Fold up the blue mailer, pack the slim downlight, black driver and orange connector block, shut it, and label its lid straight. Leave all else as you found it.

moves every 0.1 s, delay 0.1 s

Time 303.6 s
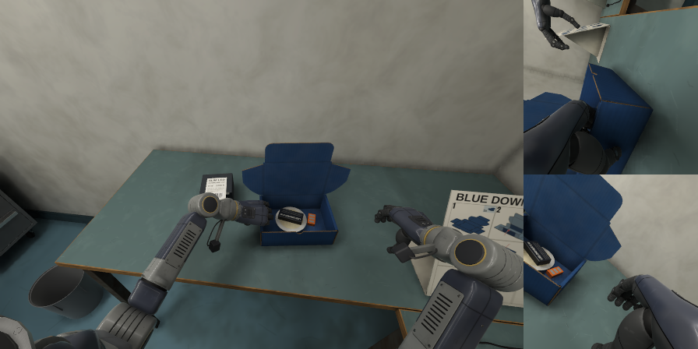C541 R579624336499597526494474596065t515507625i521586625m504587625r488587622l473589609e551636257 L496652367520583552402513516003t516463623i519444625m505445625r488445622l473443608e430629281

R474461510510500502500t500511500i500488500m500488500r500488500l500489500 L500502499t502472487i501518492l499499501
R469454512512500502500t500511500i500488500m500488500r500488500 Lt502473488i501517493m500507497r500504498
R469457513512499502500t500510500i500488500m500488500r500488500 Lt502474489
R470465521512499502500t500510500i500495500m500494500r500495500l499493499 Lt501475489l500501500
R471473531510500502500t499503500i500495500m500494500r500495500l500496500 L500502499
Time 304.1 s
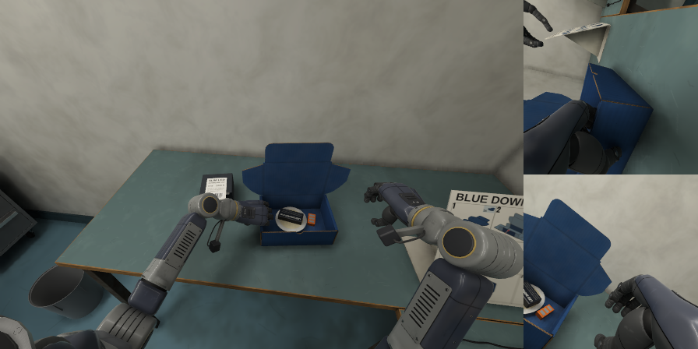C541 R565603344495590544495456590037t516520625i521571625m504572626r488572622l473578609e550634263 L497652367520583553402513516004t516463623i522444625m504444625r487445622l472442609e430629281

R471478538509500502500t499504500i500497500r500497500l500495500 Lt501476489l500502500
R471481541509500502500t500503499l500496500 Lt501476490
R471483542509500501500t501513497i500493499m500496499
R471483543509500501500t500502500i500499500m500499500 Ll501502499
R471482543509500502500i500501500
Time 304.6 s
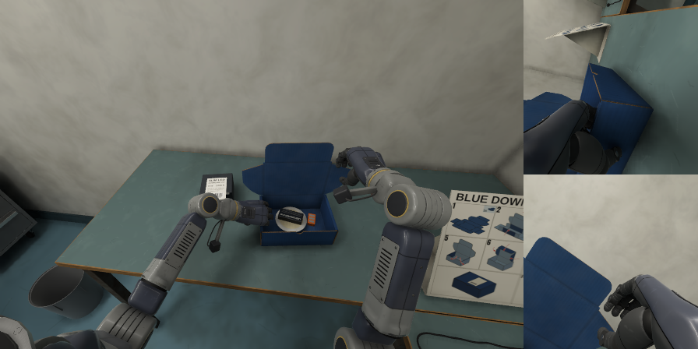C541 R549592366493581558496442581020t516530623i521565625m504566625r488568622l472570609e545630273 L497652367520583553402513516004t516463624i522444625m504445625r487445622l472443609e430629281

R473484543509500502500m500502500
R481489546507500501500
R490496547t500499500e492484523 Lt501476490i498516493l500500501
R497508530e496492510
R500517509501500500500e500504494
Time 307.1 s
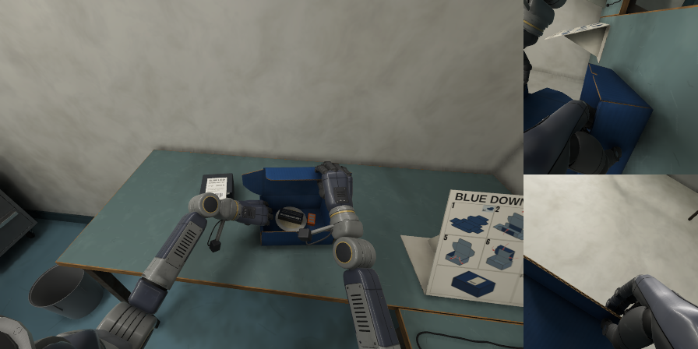C541 R539605373490538592499408538004t516538622i521557624m504557626r487556622l472562609e553638246 L497652368520583553402513516004t515463624i521444625m504445625r488445622l473445609e430629282

R499525501491499500500t500498500i500501500m500495498r500498499l500501500
R500528502489499500500t500497500i500504500m500495497r501500498l500505500
R500531504488499501500t500486501i500514500m500508497r500513498l500512500
R500531505488499501500t500492501i500508500m500500496r501507498l500505500
R500526505488499501500t500485500i500513499m500502495r502509497l500509500
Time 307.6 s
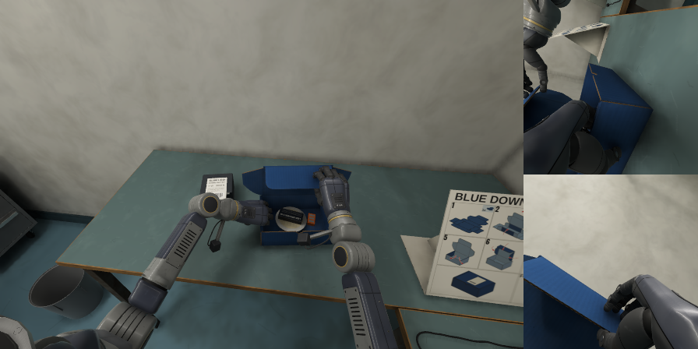C541 R539614373490548587498412548034t515524624i521569625m503576627r487569622l472571609e552638244 L497652368520583553402513516004t515463623i521444625m504445625r488445622l473444609e430629282

R500514503490500500500t500493500i500505500m500500497r501506499
R500507501492500500500t500493500i500508500m500508498r500509500l500509500
R500503499494500500500m501506500l500507500
R500498495495500500500t500497500i500505500m501507501r499505501
R500492492t500497500i499504500m500503502r500504500l500504500
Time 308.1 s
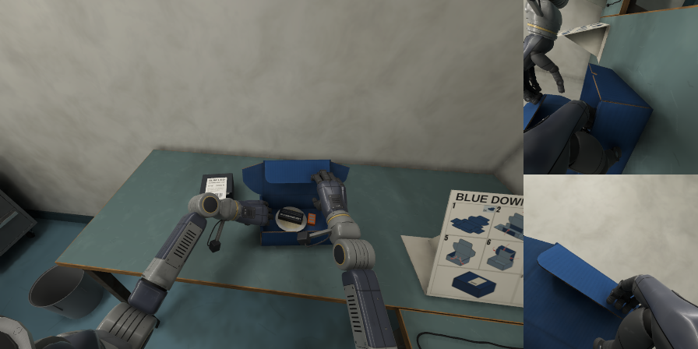C541 R539619373490560580498420560053t515513624i521581625m504581623r488580621l472582609e550638244 L497652368520583553402513516004t515463623i521444625m504445625r488445622l473445609e430629281

R500486491498500500500m500502502l500503500
R500482492i500501500m500500502
R500479495499500500500m500500502
R500478497498500500500
R500474497498500500500
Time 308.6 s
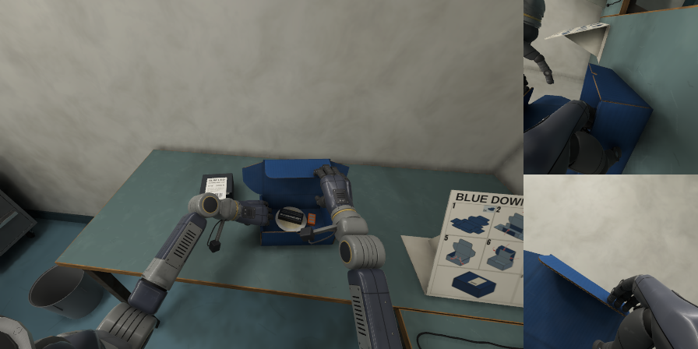C541 R539611369490562578498422562058t515511624i521584625m504584626r488584621l473586609e550638245 L497652368520583553402513516004t515463623i521444625m504445625r488445622l473445609e430629281

R500472497497500500500m500499500e493498519
R500478498495500500500
R501486496493500500500m500499499
R511495484495500500500 L496502500500503500500
R517501471498501500500 L492501500500506500500
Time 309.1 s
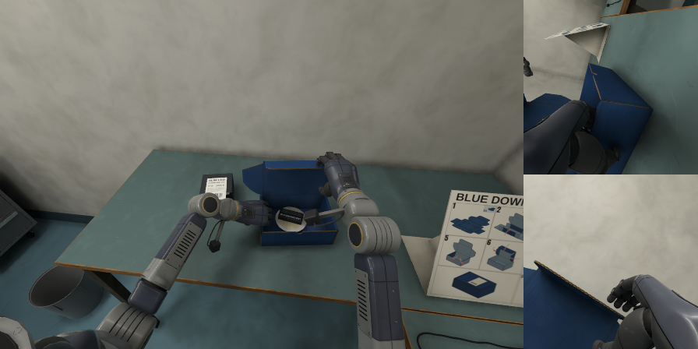C541 R539600367490569572498428569057t515511624i521584625m504583626r488584621l473586609e547636254 L497652367520583552402513517004t515463623i521444625m504445625r488445622l473445609e430629281

R507503465500507500500 L488501500500508500500
R493501465500513500500 L486501500500509500500
R487499472500512500500 L485501501500509500500t500478491i499518492r500502499
R490498482501509500500 L488501501500507500500
R495499491 L493501501500504500500
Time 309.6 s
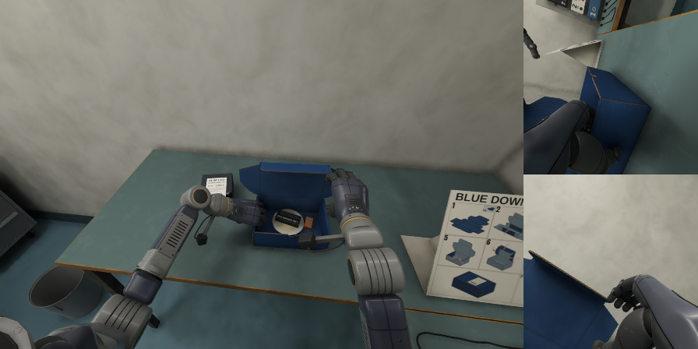C541 R541601350502569572509428569057t515511624i521584625m504583625r488584621l473586609e551638240 L491652368528583549406513532004t515463623i519443625m504444625r488445622l473445609e428627284

hold
hold
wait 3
R500500500
hold
R501500499
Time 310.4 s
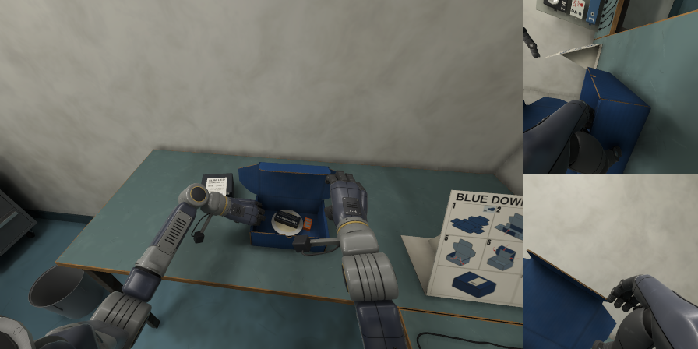C541 R540601349503569572510428569057t515511624i521584625m504583625r488584621l473586609e551638239 L491652368529583548407513534004t515463623i518443625m504445625r488446622l472445609e427626285

hold
hold
R511506499498503510500t500496500i500503500m500504500r500504500l500504500 L498502500
R523512498497506520500l500503500 L499503500
R528515498496507524500l500502500 L499503500t499479492r500502500l500502499
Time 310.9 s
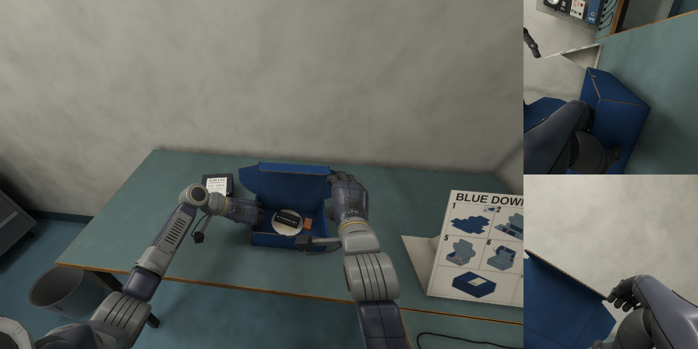C541 R542602349500570571516430569059t515510624i521584625m504583625r488584621l472587609e552638238 L491652368529583548407513534004t515463623i518443625m504444625r488446622l472445609e427626285

R528515498496507524500
R527515498496507524500m500501500
R527515499496507524500
R528515503497507523500
R528515510497506521500
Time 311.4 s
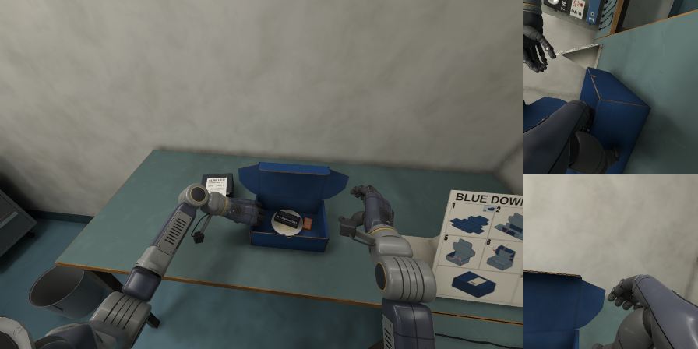C541 R557611349477570567553452569065t515507624i521586625m504587625r488587621l472589609e551637235 L490652368529583548407513534004t515463624i518443625m504445625r487446622l471445609e427626285

R529514522497505519500
R529512533497505517500
R529512538497505515500
R529512539498505515500
R530512538498505515500
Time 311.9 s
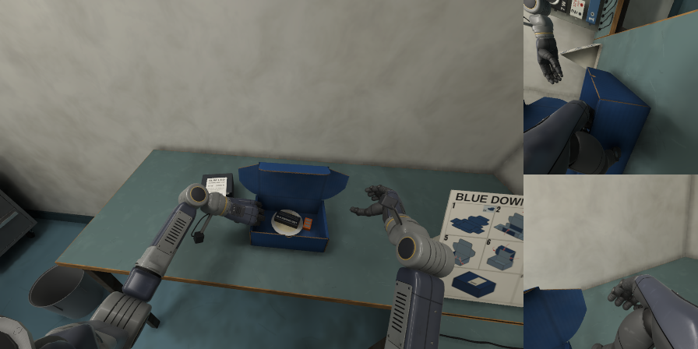C541 R572618363459563566573479565065t515507624i521586625m504587625r488587621l472589609e549637251 L490652368529583548407513534004t515463624i518443625m504445625r487446622l471445609e427626285

R528511538498505514500 Li502519491r500503499
R519509540498504511500
R506507541498503508500 Lt499479491i499517492
R485503532 Lt497477490i493511495m500505497
R468500519500501500500 Li493512494
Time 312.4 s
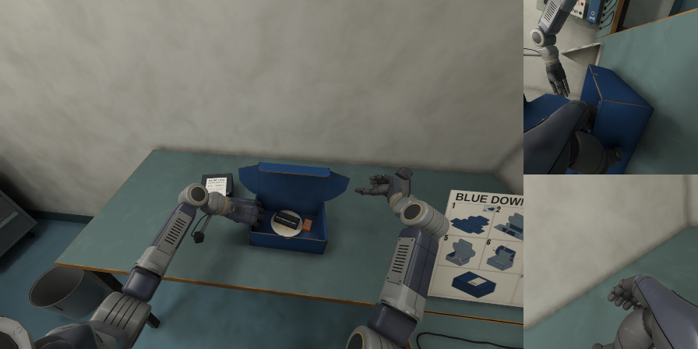C541 R583624385449554567580501560065t515507624i521586625m504587625r488587621l472589609e550630273 L490651368529583549407513534004t517464624i527445625m504446625r487447622l472446609e427626285

R473499501 Li497515493l502501500
R487499486 Lt499479492i498517493r501504499
R492498479
R489497479
R484496481500498500500
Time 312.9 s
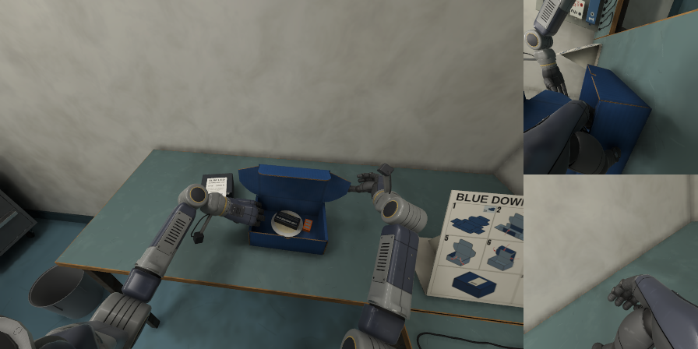C541 R573623384450554568581501559064t515508624i521586625m504587625r488587621l472589609e547631270 L490652368529583548407513534004t514463624i520444625m504445625r487446623l472445609e427626285

R481496484500495500500 Lt501478491i500517492
R479497489500491500500t500497500
R479498494500487500500t500495500i500503500m500502500r500503500l500503499 Lt503476490i501515493m500505498
R479499500500484500500t500494500m500503500
R479500506500481500500t500494500i500503500m500503500r500503500l500503499e501494516
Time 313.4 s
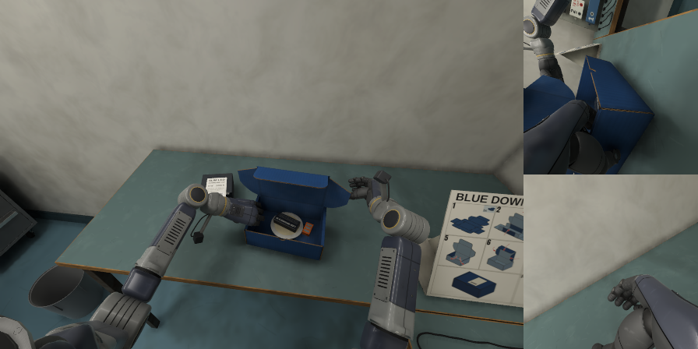C541 R563622377441554560572501569066t515506624i521587625m504587625r488588621l472590609e548634264 L490652368529583548407512534004t513465624i520446624m504445624r487446623l472445609e427626285

R480500509500480500500t500492500i500504500m500505500r500504500l500504499 Li498512495l500502499
R480499511500480500500t500495500i500502500m500502500r500501500l500501500 Lt504475490i498510495r501506498
R481499510500480500500
R481500508501480500500t501502500i500495500m500495500r500496500l500497501
R482501506501482500500t501503500r500496500l500497501
